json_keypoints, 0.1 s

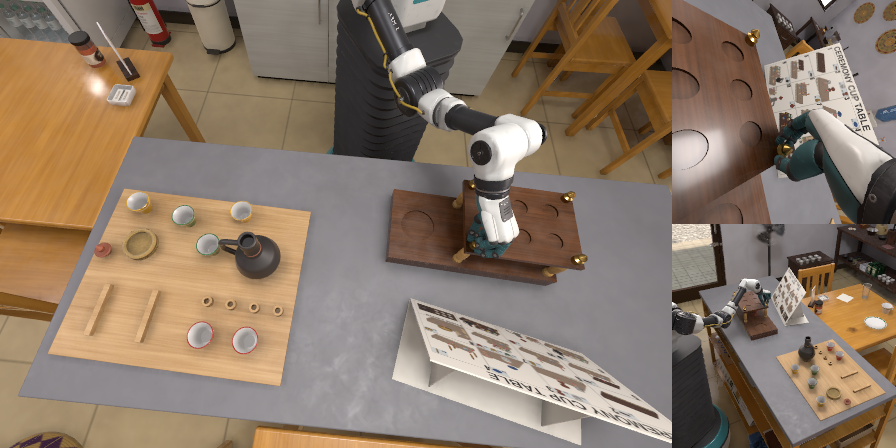R 700 -209 162, 4 -23 -97, 99 17 0, 13, tips 14 34 124, 24 63 125, 6 62 125, -10 42 56, -22 42 51. Base. Camera 783 -604 791, -36 19 -91, 41 91 3
{"arm": {"points": [695.2, -181.9, 278.5, 683.8, -211.7, 161.6, 716.3, -206.2, 161.7], "thumb": [13.5, 34.5, 123.7], "index": [24.0, 62.5, 124.7], "middle": [5.9, 62.2, 125.0], "ring": [-10.5, 42.4, 56.2], "little": [-21.9, 42.4, 51.1]}, "base": [0.0, 0.0, 0.000]}

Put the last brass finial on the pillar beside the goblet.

{"arm": {"points": [695.5, -181.8, 278.4, 690.5, -210.6, 161.6, 710.2, -207.2, 161.7], "thumb": [13.5, 38.5, 122.6], "index": [24.0, 61.5, 124.7], "middle": [5.9, 59.2, 124.0], "ring": [-10.3, 42.3, 56.3], "little": [-21.4, 41.9, 51.4]}, "base": [0.0, 0.1, 0.000]}
